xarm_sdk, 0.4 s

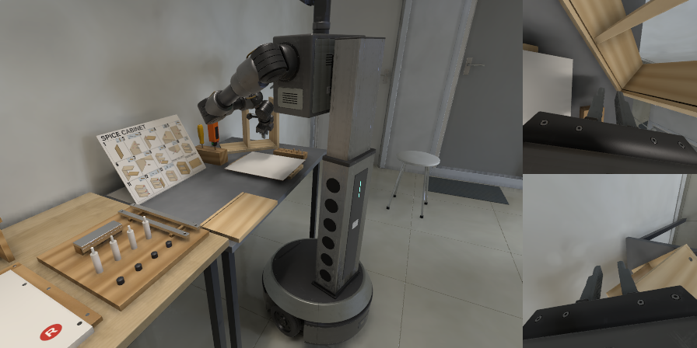R 625 -349 1056, 74 35 -57, -52 -23 -82, 28. L 443 -85 857, 46 -44 -77, 12 -83 55, 20. Base. Camera -623 969 1279, 66 -63 -40, -70 -72 -3
right.set_servo_cartesian([624.9, -349.1, 1055.7, -124.9, 0.5, -65.1])
right.set_gripper_position(217)
left.set_servo_cartesian([442.7, -84.7, 856.6, 144.6, -18.9, 21.1])
left.set_gripper_position(153)
base.move(0.0, 0.0, 0.0)

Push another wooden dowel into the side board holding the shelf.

right.set_servo_cartesian([624.7, -348.3, 1055.1, -125.0, 0.5, -65.0])
left.set_servo_cartesian([417.8, -92.8, 849.2, 162.9, -26.0, -17.5])
